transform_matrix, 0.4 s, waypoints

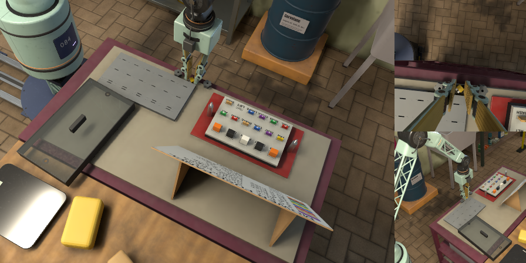R 746 -35 899, 0 0 -100, 100 -2 0, 23. Base. Camera 1022 -716 1800, -16 47 -87, 89 44 8
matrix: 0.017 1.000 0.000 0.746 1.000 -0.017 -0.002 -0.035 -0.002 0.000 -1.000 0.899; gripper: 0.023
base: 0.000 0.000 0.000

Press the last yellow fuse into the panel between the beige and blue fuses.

matrix: 0.016 1.000 0.002 0.741 1.000 -0.016 -0.003 -0.060 -0.003 0.002 -1.000 0.913; gripper: 0.020
